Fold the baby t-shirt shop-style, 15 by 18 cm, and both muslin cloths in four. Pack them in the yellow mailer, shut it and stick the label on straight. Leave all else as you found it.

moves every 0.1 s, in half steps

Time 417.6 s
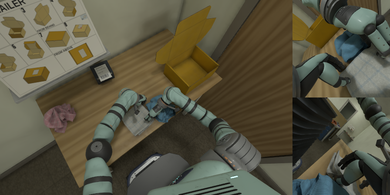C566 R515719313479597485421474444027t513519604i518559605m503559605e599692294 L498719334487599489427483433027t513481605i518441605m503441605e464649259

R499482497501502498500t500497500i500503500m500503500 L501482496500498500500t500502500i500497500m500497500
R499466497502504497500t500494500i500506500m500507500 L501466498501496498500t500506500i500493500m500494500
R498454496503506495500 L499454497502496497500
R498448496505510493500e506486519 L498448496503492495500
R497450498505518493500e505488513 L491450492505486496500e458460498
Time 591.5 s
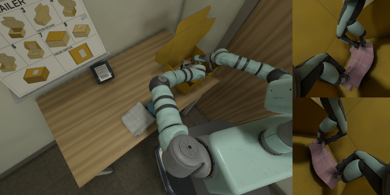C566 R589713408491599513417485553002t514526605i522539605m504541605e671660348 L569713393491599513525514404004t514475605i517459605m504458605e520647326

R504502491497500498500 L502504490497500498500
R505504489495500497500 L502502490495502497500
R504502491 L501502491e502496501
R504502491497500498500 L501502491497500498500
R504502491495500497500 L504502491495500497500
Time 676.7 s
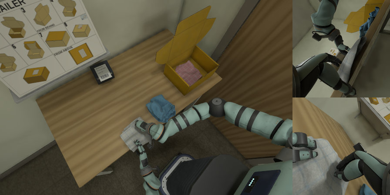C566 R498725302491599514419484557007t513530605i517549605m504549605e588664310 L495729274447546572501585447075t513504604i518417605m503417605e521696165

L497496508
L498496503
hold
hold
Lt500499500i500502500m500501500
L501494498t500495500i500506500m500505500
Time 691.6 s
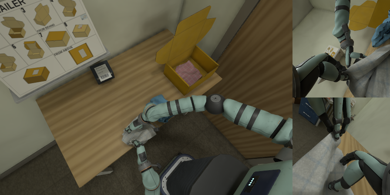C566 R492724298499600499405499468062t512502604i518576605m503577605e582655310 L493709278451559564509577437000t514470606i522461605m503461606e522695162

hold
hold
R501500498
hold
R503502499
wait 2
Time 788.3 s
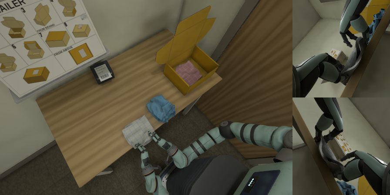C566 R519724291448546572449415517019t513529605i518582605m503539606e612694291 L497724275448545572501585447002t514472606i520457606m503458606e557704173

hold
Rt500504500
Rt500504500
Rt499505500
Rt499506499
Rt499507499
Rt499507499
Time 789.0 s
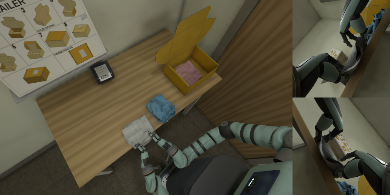C566 R519724291448546572449415517016t514533605i518582605m503541606e612694291 L497724275448545572501585447002t514472606i520457606m503458606e557704173

Rt499507499
Rt499507499i500499500
Rt499507497i500495501m501495498
Rt500513495i500490501m501493497
Rt500517494i500488501m501492496
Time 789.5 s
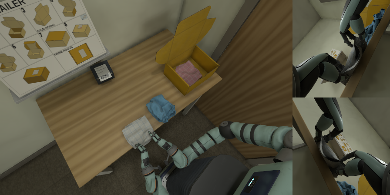C566 R519724291448546572449415517005t515540604i517576606m503540607e612694291 L497724275448545572501585447002t514472606i520457606m503458606e557704173

Rm501492496
Ri500495500
Rt499506497i500497499
Rt499504498i500497499
Ri500497499
Ri500498500
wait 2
Rt498500500i500498500m500501500
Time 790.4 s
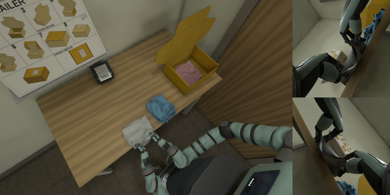C566 R519724291448546572449415517000t516552600i517567605m504534603e612694291 L497724275448545572501585447002t514472606i520457606m503458606e557704173

R499496497t497488504i500496500m499510502
R498496496499498502500t497474505i500493500m499520503
R498496496t498472504i500493500m499522502
R497496498t498474502i500495500m501517501
R495496497t499485500m501512499
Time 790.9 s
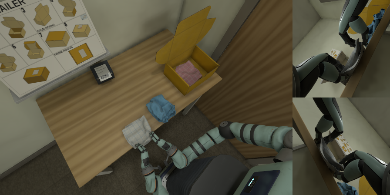C566 R517724290447546571450415517020t513525604i518560606m503556605e612693291 L497724275448545572500585447002t514472606i520457606m503458606e557704173

R496496495i500498500m501508500
R498496496m501507500
R498496499t500499500i500498499
R498496499
Rm500501500
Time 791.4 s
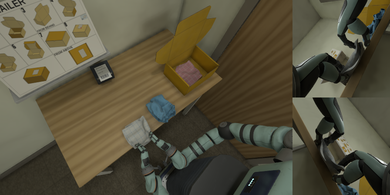C566 R516724290447546571450415517028t513520604i518558605m504563605e611693290 L497724275448545572501585447002t514472606i520457606m503458606e557704173

R501498498m500499500
Rm500498500
Rm500497500
Ri500501500m499497500
Rt500504499i500499500m499500500
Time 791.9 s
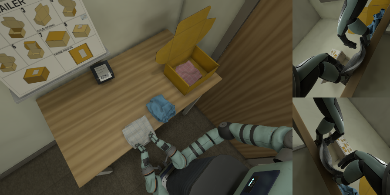C566 R516724290447546571450415517027t513520604i518558605m504560605e611693290 L497724275448545572501585447002t514472606i520457606m503458606e557704173

Rt501509498i500496499m500499499
Rt500504500i500497500m500496500
Ri500498501
Rt499500501i500499501
Rt500502501i500497501m500496501
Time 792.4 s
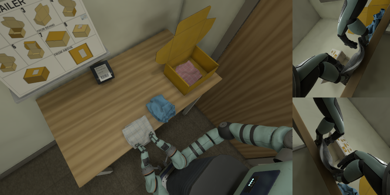C566 R516724290447546571450415517018t513524604i518555605m503556605e611693290 L497724275448545572501585447002t514472606i520457606m503458606e557704173

Rt500503500i500495500m500496500
Rt500504500i500495500m500495500
Rt500505500i500494500m500494500
Ri500494500m500495500
Rt500504500i500494500m500495500
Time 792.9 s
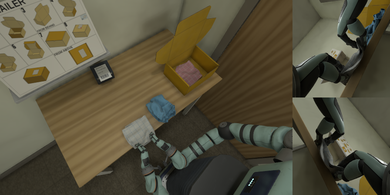C566 R516724290447546571450415517006t513530605i518547606m503549605e611693290 L497724275448545572501585447002t514472606i520457606m503458606e557704173

Rt500504500i500494500m500494500
Rt500505500i500494499m500495500
Rt500505500i500493499m500494500
Rt500507499m500493499
Rt500503499m500493499
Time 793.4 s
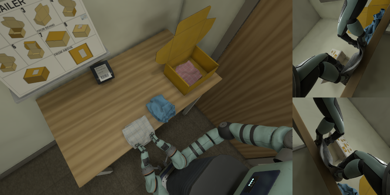C566 R516724290447546571450415517001t513530606i518543606m503545607e611693290 L497724275448545572501585447002t514472606i520457606m503458606e557704173

Rt500509498i499495498m500496498
Rt501515496i499492497m501495497
Rt501521493i498489496m501494496
Rt502521493m501493496
Rt502521493i498488495
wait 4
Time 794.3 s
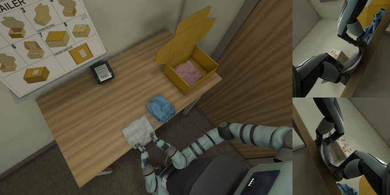C566 R516724290447546571450415517001t511530606i514543605m503544607e611693290 L497724275448545572501585447002t514472606i520457606m503458606e557704173

hold
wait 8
R502488501498500499500 L499488502497500498500
R499478504496500495500 L498480503492500497500
R497470508493500493500 L497470505491500496500
R494462508489500492500 L496462509490500493500
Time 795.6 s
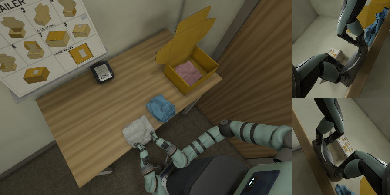C566 R516719291449551569446418520001t511530606i514543605m503544607e611692293 L496719276449551569503582442002t514472606i520457606m503458606e554703170

R493460510487500491500e499486526 L495460511487500491500
R495462511490500490500e497484525 L493462510486500493500
R495464511490500490500e497486522 L493464510487500494500
R495466511487500491500 L493466510489500492500
R492468511487500491500 L494466513487502491500
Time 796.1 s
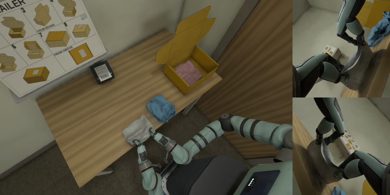C566 R514710294454564562439427530001t511530606i514543605m503544607e611689299 L494711279454563562510573433002t514472606i520457606m503458606e538702166

R494470513490500490500 L494468513486502493500
R494470513490498490500 L492470511486502493500
R494468513487498491500 L492470511487500491500
R494468513487500491500 L492468511487500491500
R494470513489500492500 L494470513486502493500
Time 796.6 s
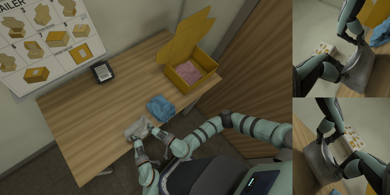C566 R512704297460573555432436536001t511530606i514542605m503544606e610686303 L491704282460573554515564425002t514472606i520457606m503458606e521697168

R494470513489500492500 L494470513486502493500
R493470514488500489500e487484515 L492468511487500491500
R493468514488498489500e484482516 L492466511489500492500
R494468513489498492500e486484512 L491466513487502494500
R492466511489500492500 L493466514486502493500
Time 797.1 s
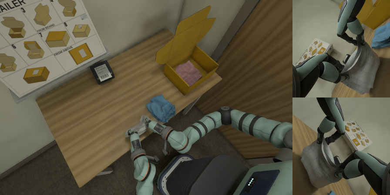C566 R509696300467583544426448543001t512530606i514542605m503544606e607682306 L488696286467584544518551416002t514472606i520457606m503458606e509691175

R493466514487500491500 L493466514487500491500
R491466516487498491500 L490466515487500491500
R491466516487498491500 L490466515487502491500
R493466514489500492500 L493464514487502491500
R493464514490500490500 L494464513486502493500
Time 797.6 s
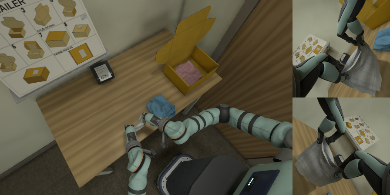C566 R506688304474590535422459547001t512530606i514542605m503544606e602678307 L486688289475590534521540411002t514472606i520457606m503458606e500684184

R494464513488498489500e477476508 L492464511487500494500
R495464511487498491500e479476510 L492464511489500492500
R496464509489500492500 L495462511487502491500
R498462510489500492500 L498460510487500491500
R501458513489500492500 L501458513489500492500
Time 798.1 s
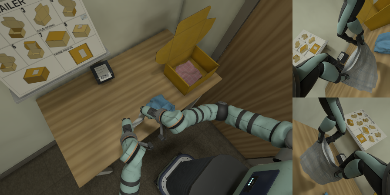C566 R504678307484596522418474550000t512530606i514542605m503544606e596673308 L484678292484596522524526406002t514472606i520457606m503458606e493676194

R505458513489500492500 L504458515489500492500
R510458514489500492500 L509456516489500492500
R511460515489500492500 L511458515489500492500
R513464516490498493500 L514464515490498493500
R513468516493496493500 L518470513492496494500
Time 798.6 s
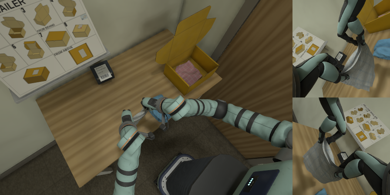C566 R507668311491599512415486551000t512530606i514542605m503544606e592668309 L486668296491599512526514405002t514472606i520458606m503458606e490666205

R516474516496494495500 L519474511495492497500
R516476516498490499500 L519476511497490498500
R517476517498488499500 L521476512498488499500
R519476518498488499500 L522476513498488499500
R521478519498490499500 L524476514498488499500
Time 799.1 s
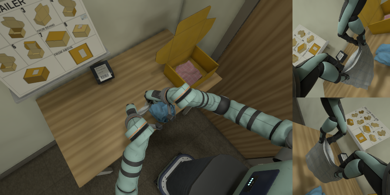C566 R511662316492599509410489543000t512530606i514542605m503543606e593665313 L491662300492599508536511407002t514472606i520458606m503458606e490661213

R521478519499490497500 L526478515498490499500
R521478519499488497500 L529480515499490497500
R522480520497488498500 L529478515499488497500
R524480522497488498500 L531480514498488499500
R525480520499488497500 L531482514498488499500
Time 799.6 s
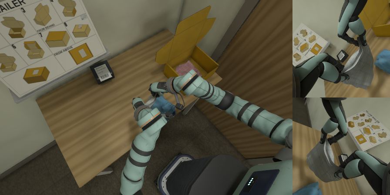C566 R516658322493600507406492534000t512530606i514542605m503543606e597663318 L498658305493600506545509411002t514472606i520458606m503458606e493657221

R527480521499490497500 L533480516498488499500
R527482524498490499500 L535482517498488499500
R529484525498488499500 L536484518498490499500
R530486523498488499500 L539484517499490497500
R530486523497488498500 L540486516499488497500
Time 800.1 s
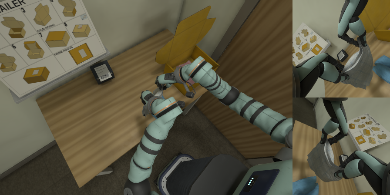C566 R524654330494600504403493522000t512530606i514542605m503543606e603660323 L508654311495600504556507417002t514472606i520458606m503458606e499652231

R532486524498488496500 L540488516498488499500
R533488526499490497500 L543488518498488499500e523476530
R534490528498490499500 L546490518499490497500e515464527
R535492527498488499500 L547492516499490497500e512460525
R533494526499488497500 L546494515498488499500e516458526
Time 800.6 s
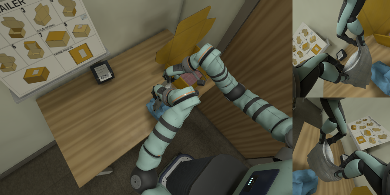C566 R533652338496600502401496511000t512530606i514542605m503543606e609659327 L520652317496600502565504424002t514472606i520458606m503458606e504644239

R530494521499492497500 L538494512498490499500e515466520
R521496515498494499500 L529494508501494498500e512476514
R511496505 L514496500501498498500e505488506
hold
hold
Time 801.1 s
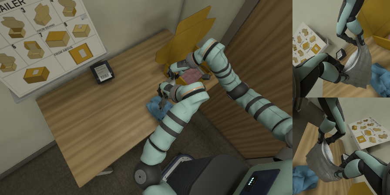C566 R537652341497600501400496508000t512530606i514542605m503543606e613658328 L525652319496600502568504427002t514472606i520458605m503458606e506638242

hold
hold
R501498498
hold
hold
L499496494
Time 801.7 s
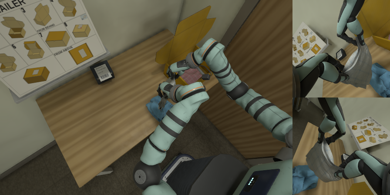C566 R537652341497600501400496508000t512530606i514542605m503543606e613658328 L525652319496600502568504427002t514472606i520458606m503458606e506639242

hold
hold
hold
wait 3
B503499496
B509497485
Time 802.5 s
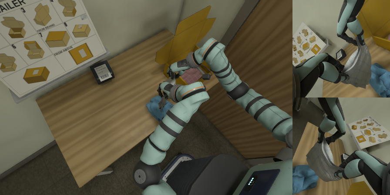C566 R537651342497600502400496509000t512530606i514542605m503543606e613658329 L526652319496600502567504426002t514472606i520458606m503458606e506639243

B518494470
B527491456
B534488445
B539486437
B542485431
